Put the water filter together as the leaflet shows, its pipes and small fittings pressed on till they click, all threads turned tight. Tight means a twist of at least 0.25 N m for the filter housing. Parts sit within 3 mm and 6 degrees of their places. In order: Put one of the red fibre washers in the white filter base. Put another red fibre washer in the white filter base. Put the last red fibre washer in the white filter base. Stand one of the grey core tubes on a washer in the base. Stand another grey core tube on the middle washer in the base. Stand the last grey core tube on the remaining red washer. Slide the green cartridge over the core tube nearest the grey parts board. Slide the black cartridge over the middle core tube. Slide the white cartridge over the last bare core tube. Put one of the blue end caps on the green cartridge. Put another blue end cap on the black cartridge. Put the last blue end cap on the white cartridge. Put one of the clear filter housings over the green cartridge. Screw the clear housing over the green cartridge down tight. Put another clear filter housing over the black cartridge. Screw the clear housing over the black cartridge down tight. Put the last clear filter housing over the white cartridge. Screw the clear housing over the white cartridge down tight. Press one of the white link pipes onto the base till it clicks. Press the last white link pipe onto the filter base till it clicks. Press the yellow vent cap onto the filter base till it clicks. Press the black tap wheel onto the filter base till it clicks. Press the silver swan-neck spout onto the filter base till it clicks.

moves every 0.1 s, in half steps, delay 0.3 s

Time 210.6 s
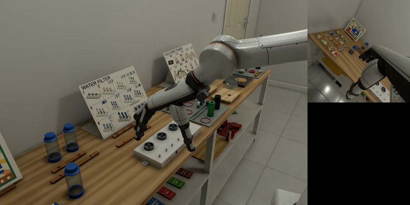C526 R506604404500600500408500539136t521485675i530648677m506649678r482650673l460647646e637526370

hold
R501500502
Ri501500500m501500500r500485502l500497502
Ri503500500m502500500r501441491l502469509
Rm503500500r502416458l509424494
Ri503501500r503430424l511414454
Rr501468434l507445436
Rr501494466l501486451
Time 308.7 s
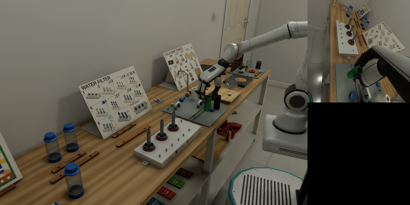C526 R576648570500600501404501473029t522541676i534591678m509592678r486560580l469559573e693547542

R413446430
R415446432
R417448435
R421452440
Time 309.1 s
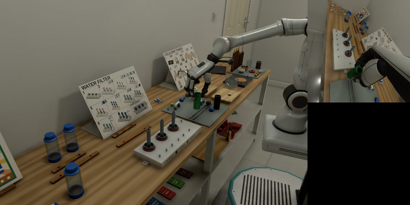C526 R557636555501600501404502474029t522541676i534591678m509592678r485561579l469559572e684547545

R429456444
R439464451
R449484461
R464506473
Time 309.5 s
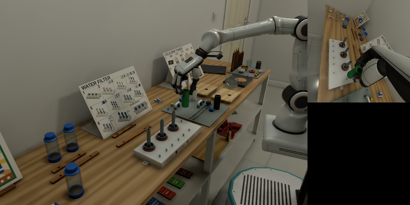C526 R537624539502600501404502474029t522541676i534591678m509592678r485561579l469559572e667549546

R481522485
R495524496
R502516503
hold
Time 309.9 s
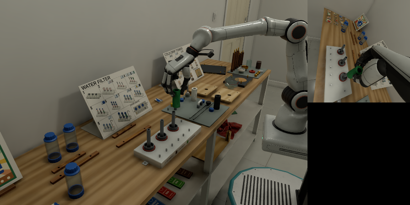C526 R527623531501600501404501474029t522541676i534591678m509592678r485561579l469559572e659551545

hold
hold
R503498500
hold
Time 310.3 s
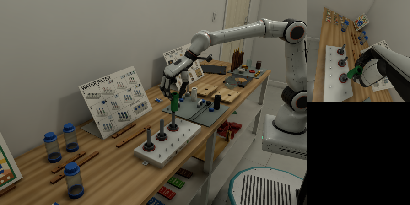C526 R526626531500600500404501474029t522541676i534591678m509592678r485561579l469559572e659551545

hold
hold
R504498502
R504496502
R504496502
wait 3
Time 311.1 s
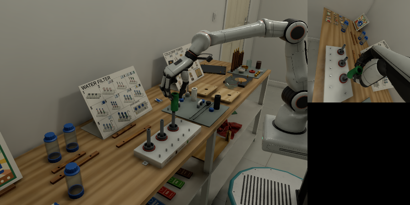C526 R527626531500600500404500474029t522541676i534591678m509592678r485561579l469559572e659551545

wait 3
R503500500
R503504500
R500506500
R500506500
R498506501
R500508503
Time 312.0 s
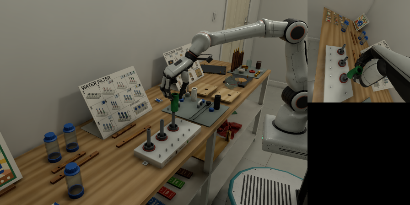C526 R527627531500600500404500474029t522541676i534591678m509592678r485561579l469559572e659551545

R500508503
R501506502
R503506500
R503506500
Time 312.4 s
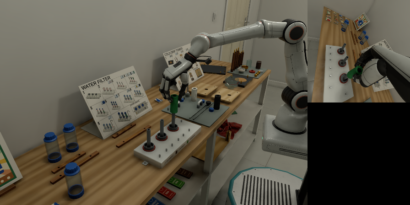C526 R526629531500600500404500474029t522541676i534591678m509592678r485561579l469559572e658551545

R503504500
hold
hold
hold
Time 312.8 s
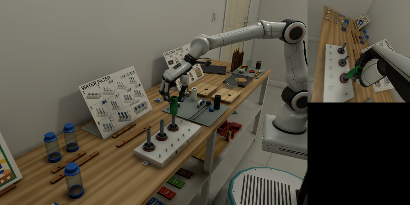C526 R526631531500600500404500474029t522541676i534591678m509592678r485561579l469559572e658551545

R504514502
R504534502
R504552502
R501556502
R503558500
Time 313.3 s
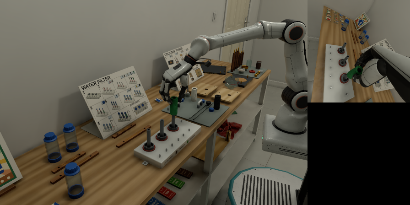C526 R526634531500600500404500474029t522541676i534591678m509592678r485561579l469559572e657552545

R503552500
R503542500
R504534502
R504524502
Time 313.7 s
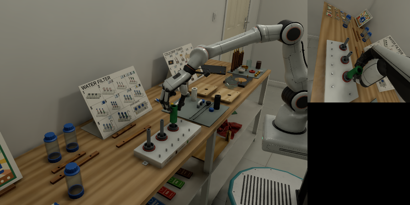C526 R526645531501600500404501473029t522541676i534591678m509592678r485561579l469559572e655552545

R503516500
R503506500
Rt500514496
hold
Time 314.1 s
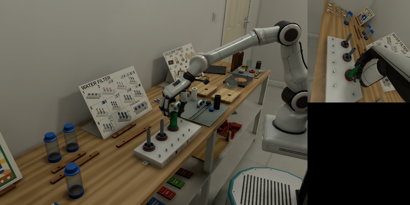C526 R526654531500600500404500474029t522541676i534591678m509592678r485561579l469559572e652553545

hold
R501500502t500507499i499497499m500497499
Rt501500500i500500501m500499500
Rt500499500i500501500m500501500
Rt500499500i500502500m500502500
Rt500498500i500502500m500503500
Rt500498500i500503500m500503500
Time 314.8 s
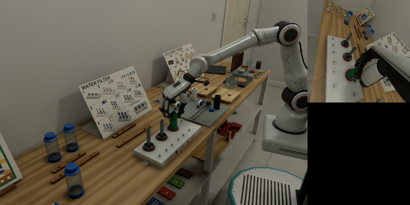C526 R526654531500600500404500474031t522540677i534591678m509592678r485561579l469559572e652553545

Rt500494500i500506500m500505500r500497504l501498503
R503496500t500496500r501496505l500498504
Rm500503500r500497510l501497508
Rr500499507l500499505
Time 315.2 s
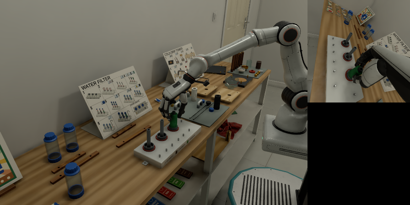C526 R526655531500600500404500474038t521536677i534595678m509596678r485560580l469559573e652553545

Rr500499505l501500504
Rr500500503l501500502
Rr500500503l501500502
Rr500500503l500500502
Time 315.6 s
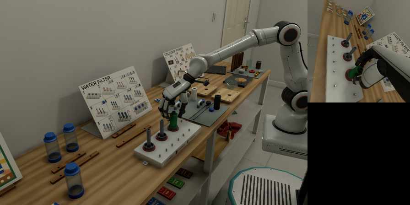C526 R526654531500600500404500474044t521534677i534599678m509599678r486557589l469556580e652553545

Rl500500502
R503486500t500499500i500501500m500501500
R503462500l501499501
R508436507l501499501
R518422517
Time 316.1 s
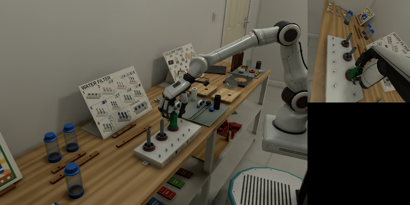C526 R526654531500600500404500474044t521534677i534599678m509599678r486557593l469556583e652553545

R542430538
R570456565
R592484583
R596500588
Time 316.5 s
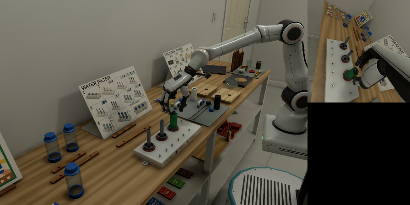C526 R527643532500600500404500474046t521533677i534600678m509600678r486557594l470555584e657552545

R597508589
R599510588
R600510590
R600510590
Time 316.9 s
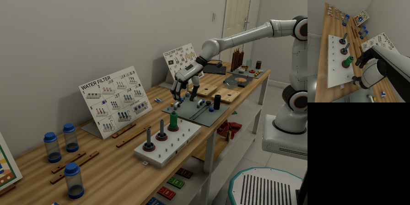C526 R544637548499600500404499474046t521533677i534600678m509600678r486557594l470555584e674548547

R600512590
R596512588
R595510586
R596510588
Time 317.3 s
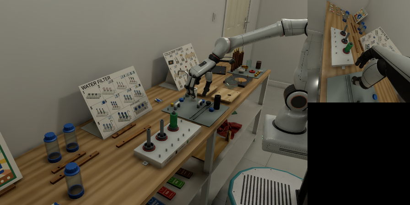C526 R565639567498600499404498473046t521533677i534600678m509600678r486557594l470555584e688547544

R591512581
R581512572
R565518558
R550532545
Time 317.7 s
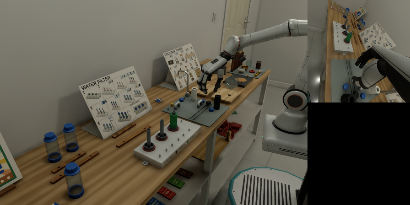C526 R587642588497600499404497473046t521533677i534600678m509600678r486557594l470555584e693547539

R532540528
R515540513
R505528504
hold
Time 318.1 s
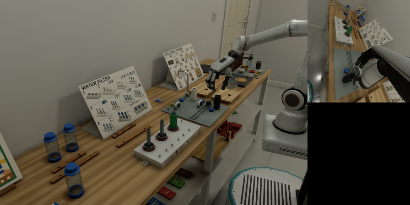C526 R599645599498600499404498473046t521533677i534600678m509600678r486557594l470555584e691547539

R500502500
hold
hold
hold
